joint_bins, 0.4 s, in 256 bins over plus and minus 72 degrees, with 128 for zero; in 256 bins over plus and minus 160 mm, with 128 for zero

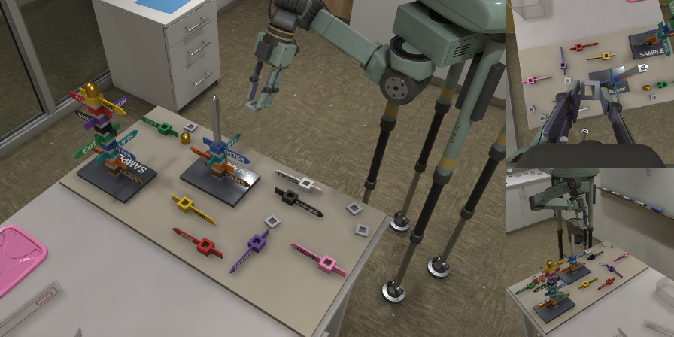R joints 67 102 -51 113 104 -98 35, 673 -25 1099, 41 15 -90, 33 -95 0, 33. Torso joints 615. Base. Camera 1079 808 1802, -30 -63 -72, -91 42 0

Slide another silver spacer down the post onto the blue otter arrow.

125 126 125 98 127 125 87 51 129 128 128 128
